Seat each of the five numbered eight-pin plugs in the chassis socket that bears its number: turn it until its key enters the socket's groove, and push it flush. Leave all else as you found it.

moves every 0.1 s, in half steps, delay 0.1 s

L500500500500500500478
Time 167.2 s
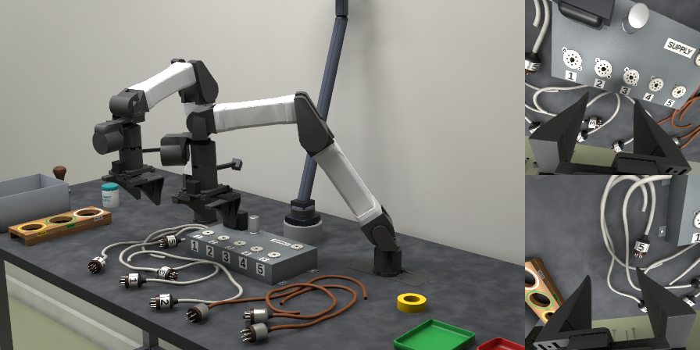C514 R423642742502600502575500433075 L471643700502600500574499432075

L493502490500504503500
L484506476502510507500
L470512454504520513500
L455518429503528520500
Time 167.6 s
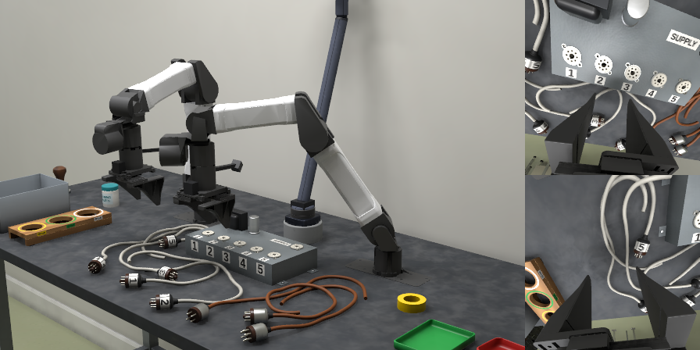C514 R423642742502600502575500433075 L468644696497600502568503427053

L448522408499536524500
L444524393496540527500
L449522386493540527500
L450520376489540526500
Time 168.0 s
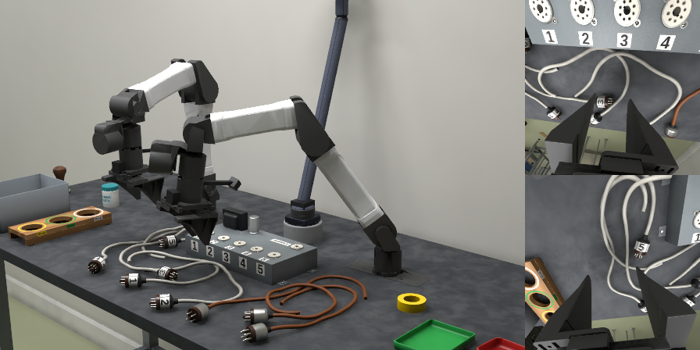C514 R423642742502600502575500433075 L458647679482598502549511414053

L457518372485540524500
L462516372482538524500
L471510377481534523500
L478506390481528520500
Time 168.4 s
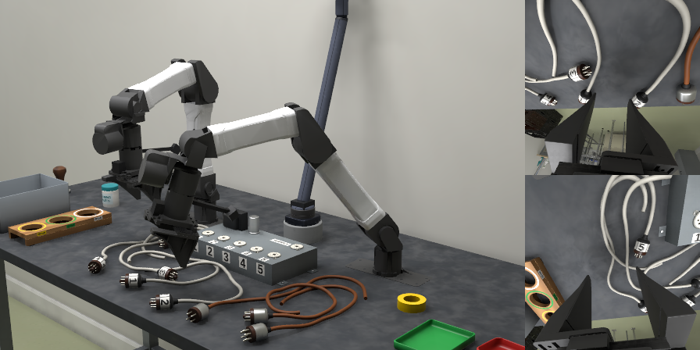C514 R423642742502600502575500433075 L449650651463593498520506402053

L486506411483522514500
L491508441489516509500
L497508466494508503500
L497506486
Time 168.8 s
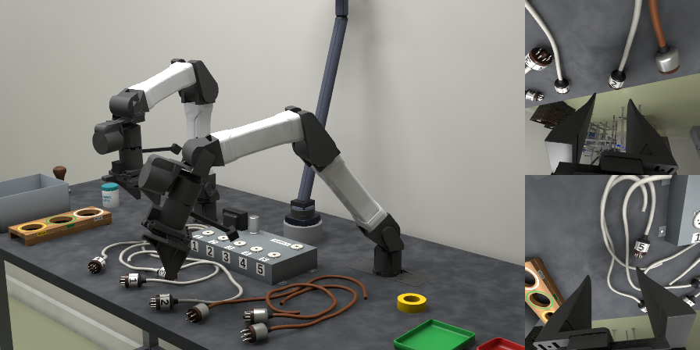C514 R423642742502600502575500433075 L447650638456589495509498400053

hold
hold
hold
L497508500500502500495
L496518499
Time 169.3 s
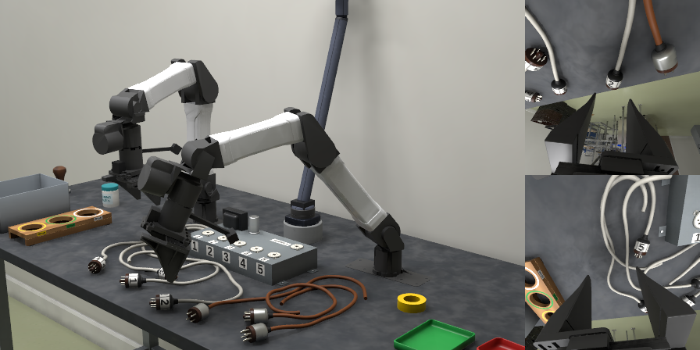C514 R423642742502600502575500433075 L446651637456589494508498400053

L497530497501500499500
L496542501
L496552499501502496500
L494556497
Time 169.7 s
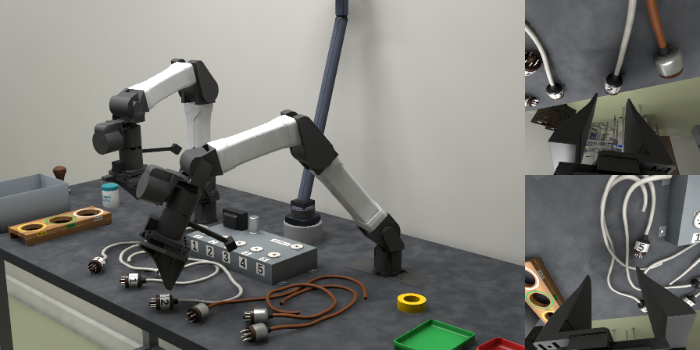C514 R423642742502600502575500433075 L446656637456590494508498400048

L493552499
L494546497
L494534500
L497524500
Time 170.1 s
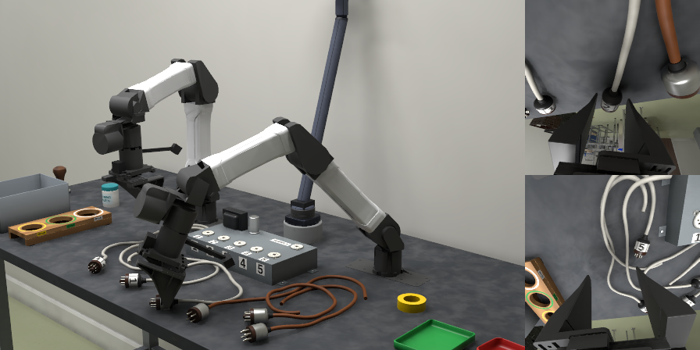C514 R423642742502600502575500433075 L444665637457590495507498400048

L500516500
hold
hold
L500508503501500499460
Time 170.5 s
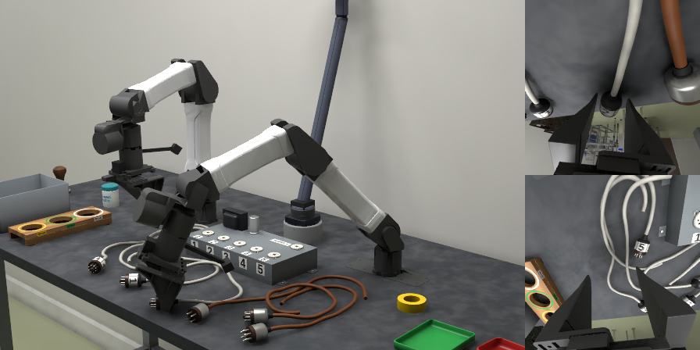C514 R423642742502600502575500433075 L444666636456590495507498400048

L501508501501500499460
L501508501501500499461
hold
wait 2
R500500500500500500485 L499488501500500500500
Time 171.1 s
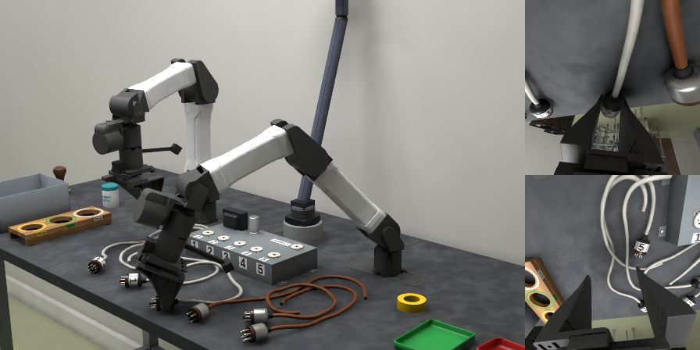C514 R423642742502600502575500433075 L444667636457590495507498400031

R500498497 L496466504
R497494483492502500500 L497430506500500503500
R497486463482506502500 L497396509499500504500
R498470436469508501500 L503368517497500509500
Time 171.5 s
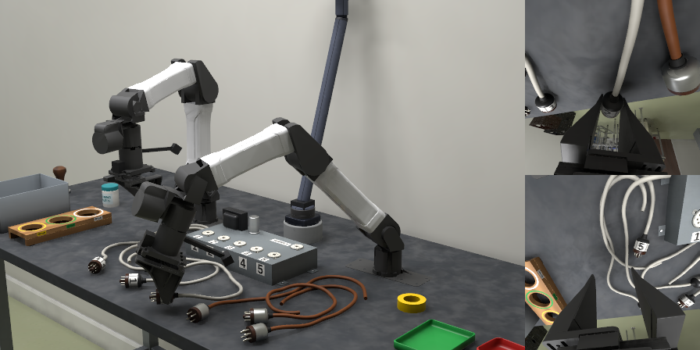C514 R423642741502600500574498433060 L444661637457590495507498400031

R497452417456510499500 L509354525497502511500
R501432401446508498500 L516350535496506513500
R505418402445506497500 L518358542497512517500
R508406408445504497500 L511366558499526524500
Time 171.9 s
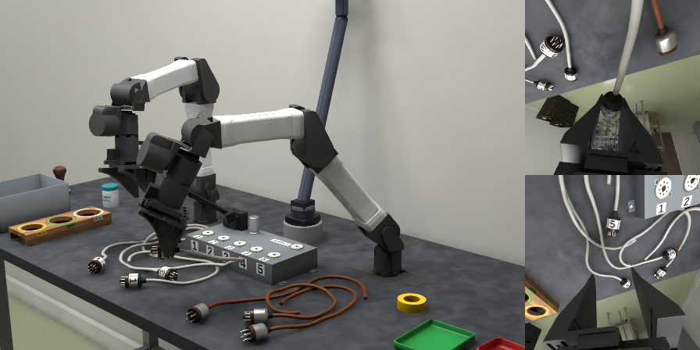C514 R423632724502595468570476433060 L446633642451587495505497400031

R513398415446502495500 L500374575498542531500
R519390426448498494500 L480388592495560543500
R523386436449494492500 L468402605491572552500
R527382446450492494500 L464414610488578558500
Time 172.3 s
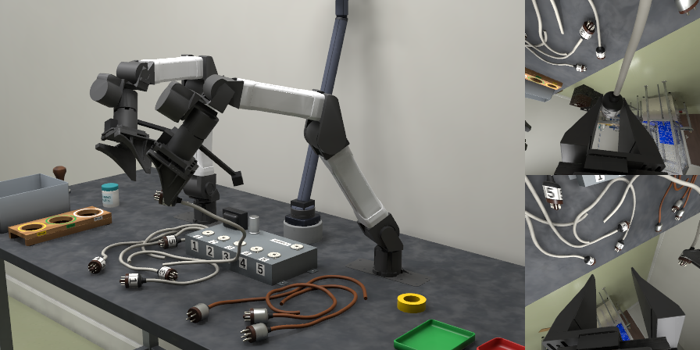C514 R425614709504580440568454443060 L445613655436576509479494402031

R530382454453490494500 L468422611485576558500
R533388465457488495500 L479428605485570555500
R532404475463488495486 L493436591487560551500
R527430487473490496500 L500450566489544540500
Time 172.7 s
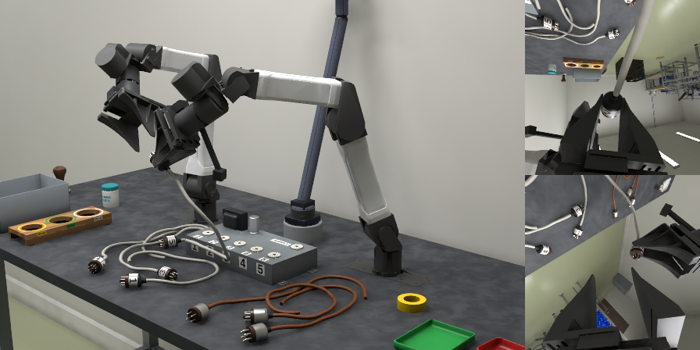C514 R430592700512557419569436465060 L438599676424551540441470425031

R517454494483492497500 L502464544493528527500
R510474498492496500500 L502476524496514516500
hold
hold
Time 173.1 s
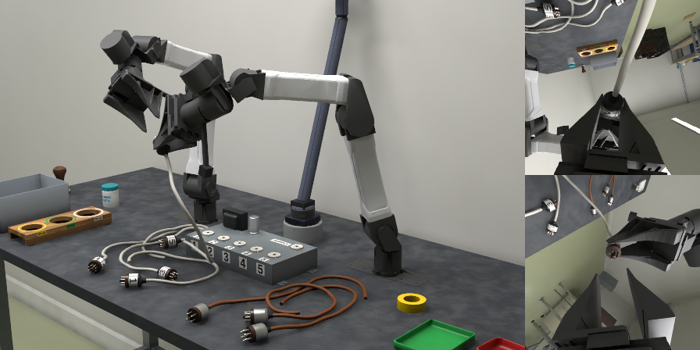C514 R434583698517546413569431477046 L438593685426540554433455441031

hold
hold
R503498494
R507504487497498500500
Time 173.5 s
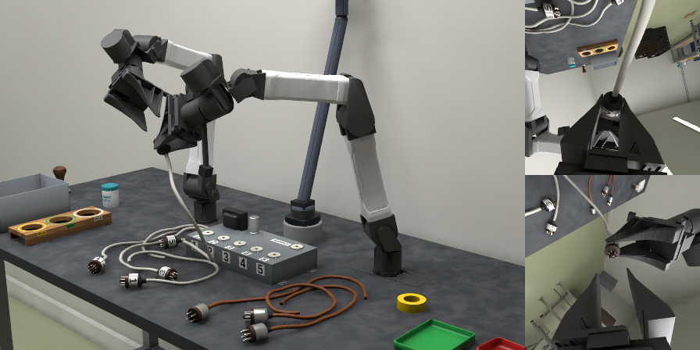C514 R434583698517546413569431478046 L438593685426540554433454441031

R512512479497498500500 L503486506
R516522471497498500500
R518526467497498500500
R521526467497498500500
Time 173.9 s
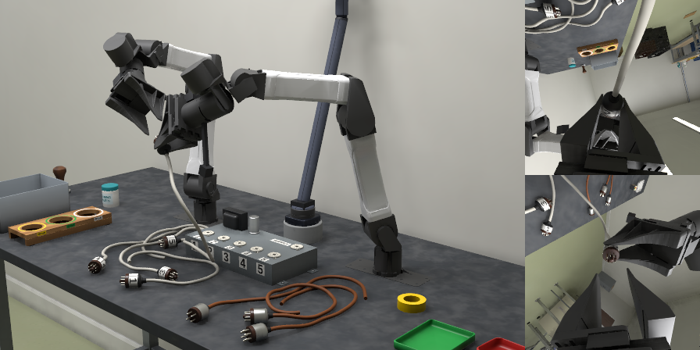C514 R436585694518544412569431480046 L438593685426540554433454441031

R521522467
R516520469
R511516477499500499500
R507514484
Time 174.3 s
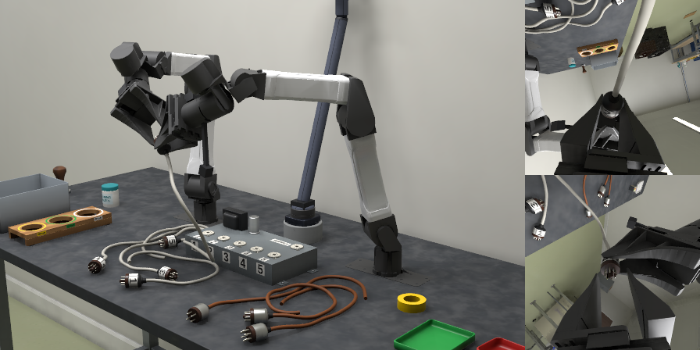C514 R440589687519543412570431482046 L438593685426540554433454441031

hold
hold
hold
R500504497500500500460
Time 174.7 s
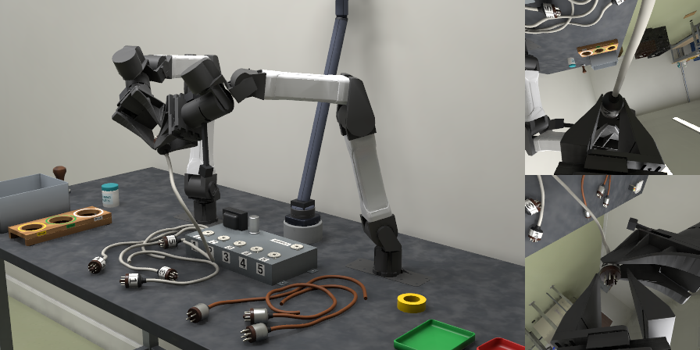C514 R440590686520542412569430482046 L438593685426540554433454441031

R500504497500500500460
R501504499501500499463
R504500499501500499500
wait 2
L502488507501502504519
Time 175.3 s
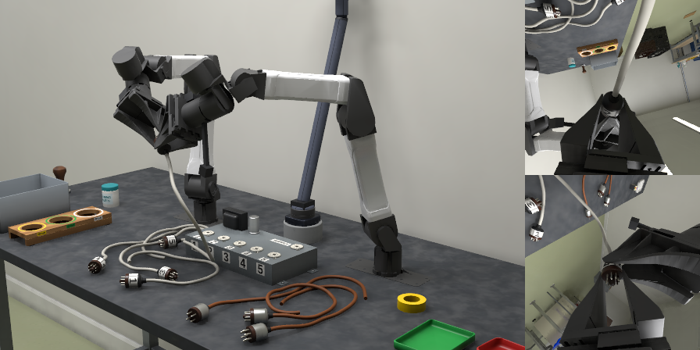C514 R440591686519543412570431481031 L438593685426540554433454441031

hold
hold
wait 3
L501490504500502503510
L506490503
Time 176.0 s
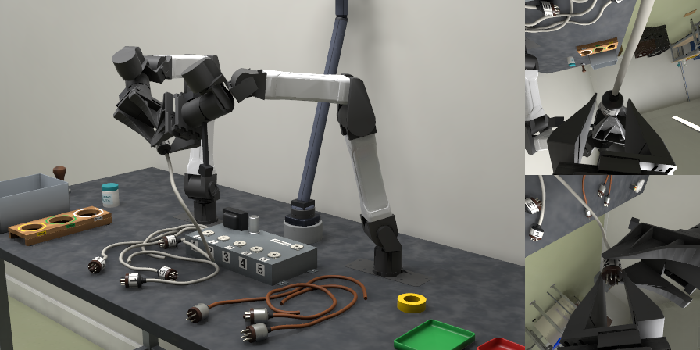C514 R440591686519543412570431482031 L438592685425539554434454441050

L511488500
L517488494500502500500
R504502499499496504500 L531490480506496491500
R508506500497490514500 L549494467517488483500
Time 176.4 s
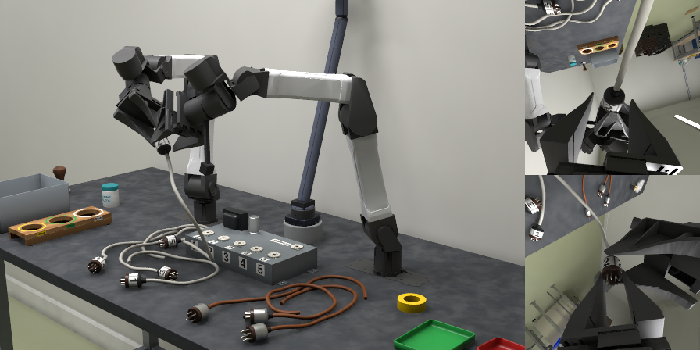C514 R440591686519543412570431482031 L440591685426539554433454442060

R511512503495480531500 L555498469532482470500
R513514504489468548500 L551508485546474458500
R513516507485458561500 L544512498554470452500
R514514508481452571500 L538514504557466450500
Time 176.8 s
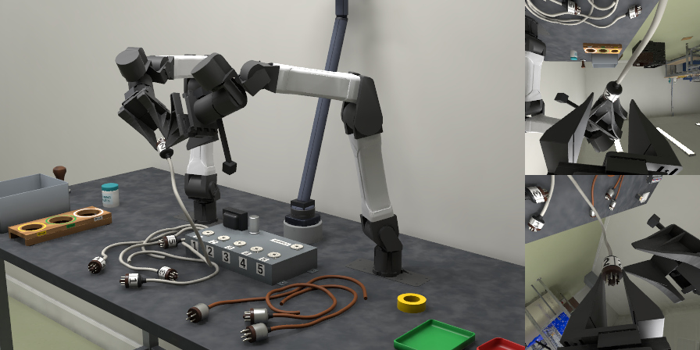C514 R441593686522544413584445493031 L449592679427543554435480427060

R514508505479450574500 L533508504557466450500
R514502503476448574500 L531506505559466448500
R514498500474450573500 L528504505556466448500
R516498498474450573500 L526502505556464448500
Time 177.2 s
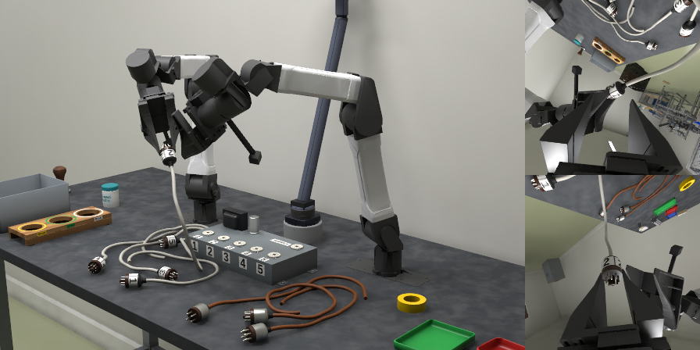C514 R444597687529546416596493529031 L456594680430547555456532416060

R517494497474448573500 L523496505556464448500
R517488494472448573500 L521492504556462448500
R520484491469448573500 L517488503554462447500
R524478490466446573500 L514484503554462447500
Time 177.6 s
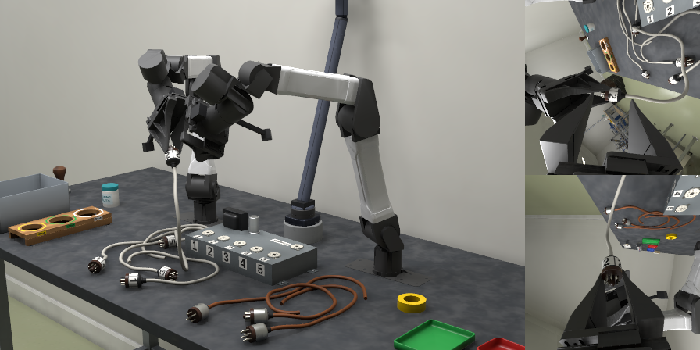C514 R447597686535548420570543556031 L461594681434550556495571430060

R528472488464446571500 L510482498554462450500
R531468488463446570500 L508482497553460448500
R535466490463448567500 L504482493554460447500
R534468491464452560500 L500482492553460448500
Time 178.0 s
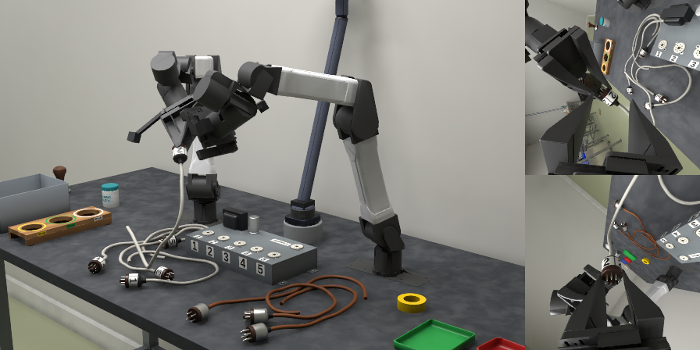C514 R453594685541550424518577561031 L464590681438553558540585465060

R530472495468462547500 L498482487553460448500
R521478498478474531500 L497482486551460447500
R514480500485484519500 L494482483550462448500
L491488483543466455500
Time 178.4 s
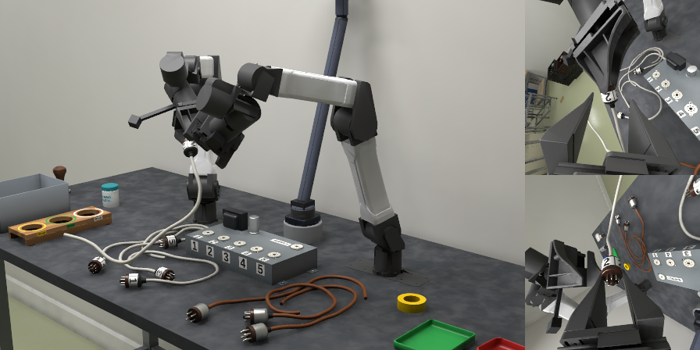C514 R458592684545552427476586546031 L464587679441554560572568510060

L490496490533474468487
R501484499492498503500 L487504502521484481500
L490508507
L494504506503498497500
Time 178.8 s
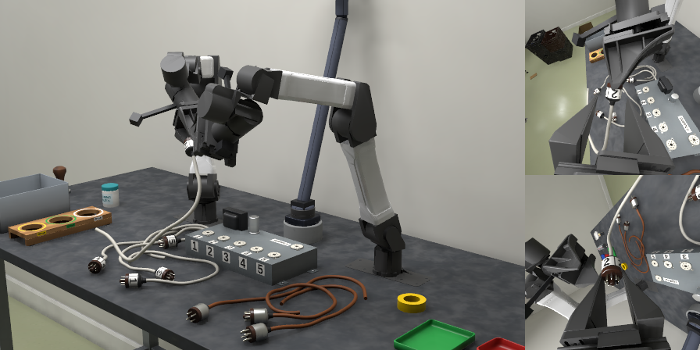C514 R458591684545552427473585544031 L462586678442554562581544537047

hold
hold
hold
hold
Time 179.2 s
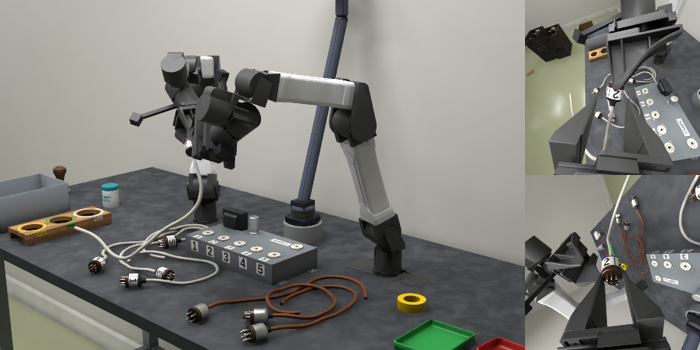C514 R459592684545552427473585544031 L461587678443554562582542539047

hold
hold
hold
hold
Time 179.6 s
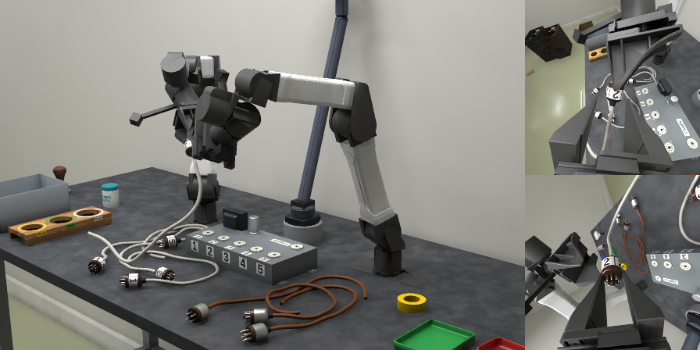C514 R459592684545552427473585544031 L461587678443554562582543539047

hold
hold
hold
hold
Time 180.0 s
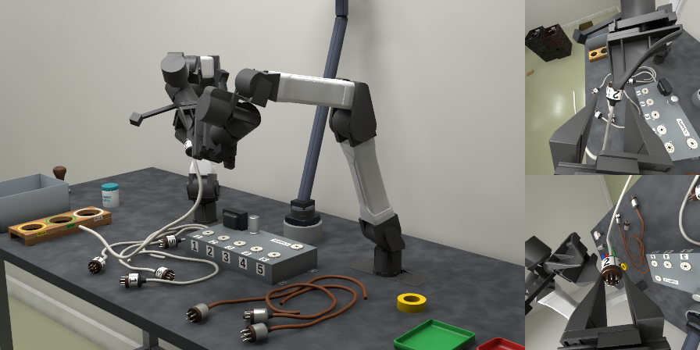C514 R459592684545552427473585544031 L461587678443554562582543539047

hold
hold
hold
hold
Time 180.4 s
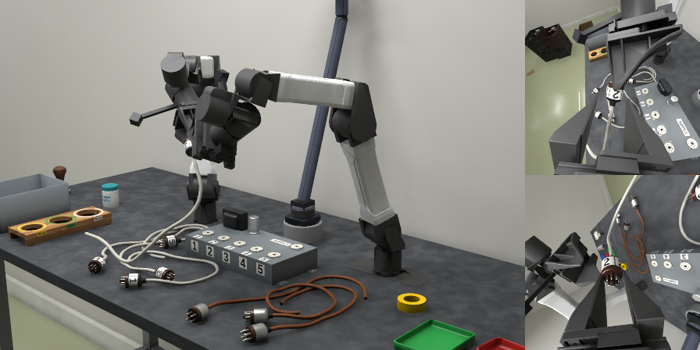C514 R459592684545552427473585544031 L461587678443554562582543539047

hold
hold
hold
hold
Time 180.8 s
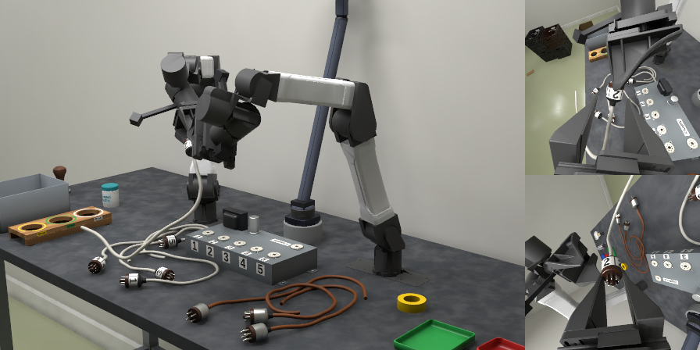C514 R459592684545552427473585544031 L461587678443554562582543539047

hold
hold
hold
hold
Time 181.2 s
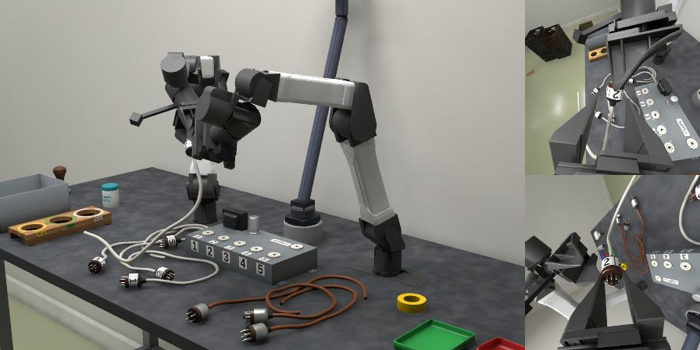C514 R459592684545552427473585544031 L461587678443554562582543539047

hold
hold
hold
L497502506500500500497
L493508510
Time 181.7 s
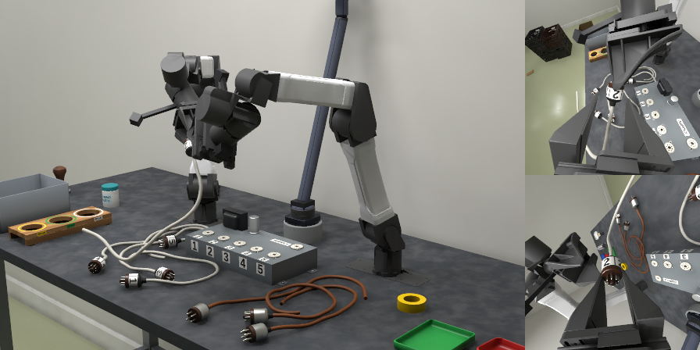C514 R459592684545552427473585544031 L461587678443554562582543539047

L488518516500502500500
L485526521501502499500
L483528523503502500500
L485526521
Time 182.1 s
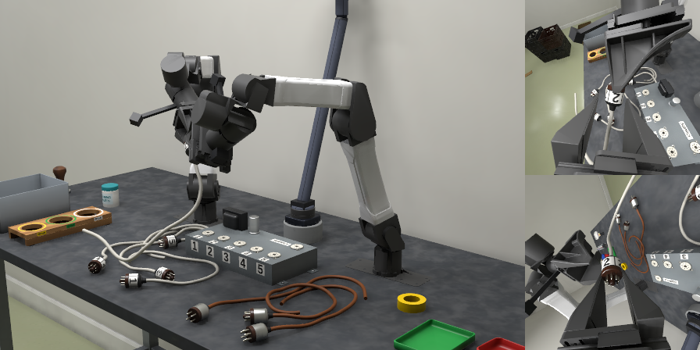C514 R459592684545552427473585544031 L458590681444553563582542538044

L489520517
L495512514500500500487
hold
L499500504501502501500
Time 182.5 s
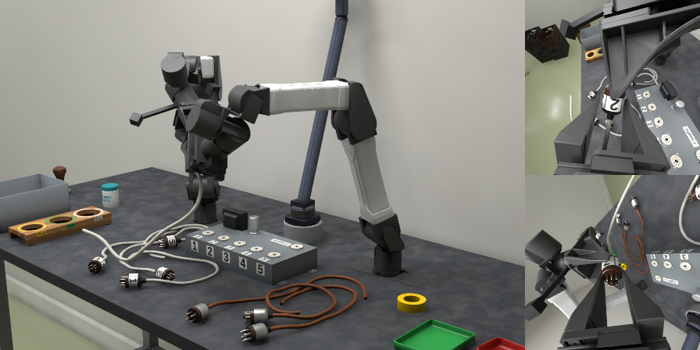C514 R459592684545552427473585544031 L456595684444552564583541538031

R503484497487496499500 L500498503507504504500
R503488497482492496500 L501496504516508507500
R504488499473488491500 L503496506527514512500
R504488499464484488500 L503492506536518518500
